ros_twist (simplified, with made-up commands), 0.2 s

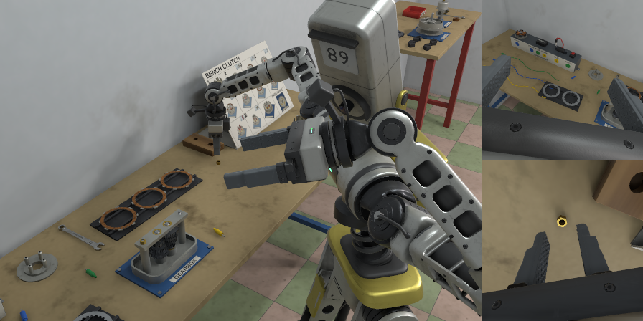R 273 -617 63, 0 0 -100, -19 -98 0, 32. L 345 260 570, 90 -31 -29, -36 -93 -11, 110. Base. Camera 453 856 956, -15 -83 -54, -98 18 -1

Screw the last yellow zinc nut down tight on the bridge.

right_twist: {linear: {x: -0.007, y: 0.005, z: -0.068}, angular: {x: 0.00, y: 0.00, z: -0.02}}
right_gripper: {position: 0.032}
left_twist: {linear: {x: 0.000, y: 0.000, z: 0.000}, angular: {x: 0.00, y: 0.00, z: 0.00}}
left_gripper: {position: 0.110}
cmd_vel: {linear: {x: 0.000, y: 0.000}, angular: {z: 0.00}}
